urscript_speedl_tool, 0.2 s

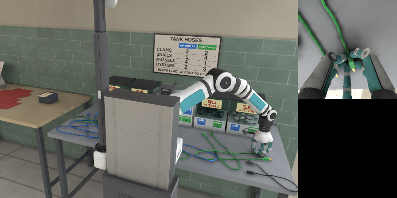R 658 737 1166, 1 100 1, 96 -1 27, 21, tips 0 -13 146, 24 -8 146, 17 22 147, -9 11 147, -12 -4 146. Base. Camera 751, 1 34 94, 100 -2 0

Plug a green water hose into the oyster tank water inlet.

speedl(in_tool([0.000, 0.002, 0.002, 0.00, 0.00, 0.00]), a=5)
rq_move(255)
set_thumb([0.000, 0.055, -0.032])
set_index([-0.079, 0.026, -0.046])
set_middle([-0.050, -0.068, -0.042])
set_ring([0.050, -0.064, -0.052])
set_little([0.078, 0.025, -0.052])
set_base([0.000, 0.000, 0.00])
